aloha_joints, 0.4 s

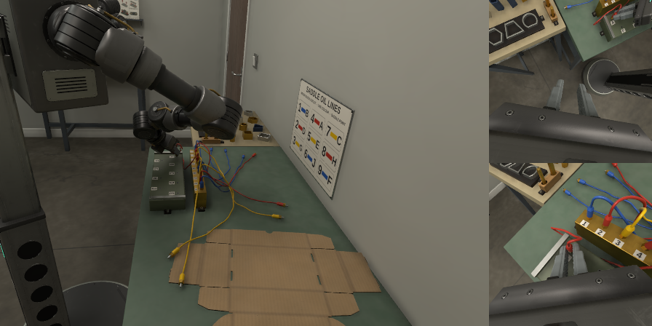R joints 58 21 -111 122 -28 -87 -54, 409 -52 970, 68 21 -70, 29 -96 0, 11. L joints 115 67 -115 125 -59 11 80, 443 324 1184, 14 -38 -91, -94 -34 -1, 27. Torso joints 922. Base. Camera -186 -1026 1496, 64 63 -44, 73 -68 9
[2.008, 1.169, -2.012, 2.182, -1.028, 0.199, 1.396, 0.25, 1.010, 0.364, -1.934, 2.138, -0.490, -1.510, -0.940, 0.10, 0.922, 0.000, 0.000, 0.000]

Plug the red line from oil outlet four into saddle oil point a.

[2.007, 1.166, -2.012, 2.178, -1.028, 0.201, 1.395, 0.25, 1.050, 0.333, -2.008, 2.106, -0.495, -1.487, -0.862, 0.00, 0.922, 0.000, 0.000, 0.000]
